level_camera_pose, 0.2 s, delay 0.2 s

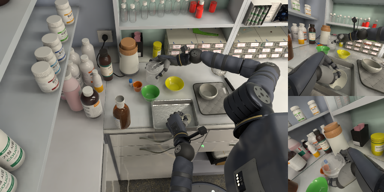R 55 793 748, -68 52 -52, -61 0 79, 65, tips 15 8 124, 21 87 126, 4 89 125, -12 87 121, -27 85 110. L 191 834 514, 46 60 65, 65 27 -71, 0, tips 17 -40 124, 16 -54 125, 7 -45 65, -10 -42 58, -22 -41 53. Camera 884, 1 80 60, 100 -1 0
R514698437432552448439500579065t500500500i500500500m500500500r500500500l500500500 L548709379546560565565527429000t500500500i500500500m500500500r500500500l500500500

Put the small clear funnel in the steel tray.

R514705437432553448440500580050t501532495i499482499m501489498r500495500 L548709379546561565565527429000t500491497i501509496m500500499r499499499l500499499
